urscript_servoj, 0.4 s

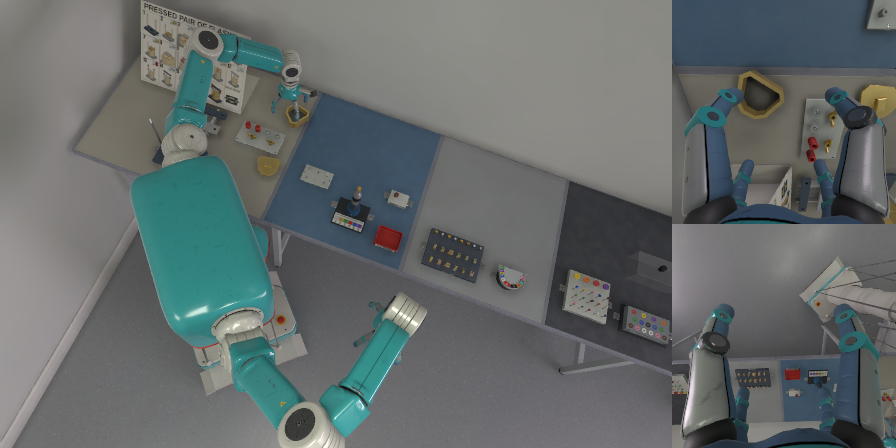R joints -16 134 30 112 -47 81 122, 338 -364 1281, 0 0 -100, 0 100 0, 126, tips 0 -73 123, 72 0 123, 0 72 123, -72 0 123. L joints 63 83 -87 84 -80 63 -76, 434 535 985, 0 -1 -100, 6 -100 1, 113, tips 0 63 124, 62 0 124, 0 -63 123, -62 0 123. Torso joints 584. Base. Camera 54 -457 2419, 23 32 -92, 92 -38 10
servoj([-0.2822, 2.3403, 0.5318, 1.9568, -0.8234, 1.4214, 2.1350]) # right
rq_move(0) # right
set_thumb([0.000, -0.073, 0.123]) # right
set_index([0.072, 0.000, 0.123]) # right
set_middle([0.000, 0.072, 0.123]) # right
set_ring([-0.072, 0.000, 0.123]) # right
servoj([1.0978, 1.4525, -1.5186, 1.4627, -1.3936, 1.0920, -1.3198]) # left
rq_move(27) # left
set_thumb([0.000, 0.063, 0.124]) # left
set_index([0.062, 0.000, 0.124]) # left
set_middle([0.000, -0.063, 0.123]) # left
set_ring([-0.062, 0.000, 0.123]) # left
set_torso([0.584])
set_base([0.000, 0.000, 0.0000])

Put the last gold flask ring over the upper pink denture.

servoj([-0.2800, 2.3381, 0.5310, 1.9587, -0.8244, 1.4230, 2.1360]) # right
servoj([1.0040, 1.2728, -1.4791, 1.1549, -1.3675, 1.0591, -2.0125]) # left
rq_move(28) # left
set_index([0.063, 0.000, 0.124]) # left
set_middle([0.000, -0.062, 0.124]) # left
set_ring([-0.063, 0.000, 0.123]) # left
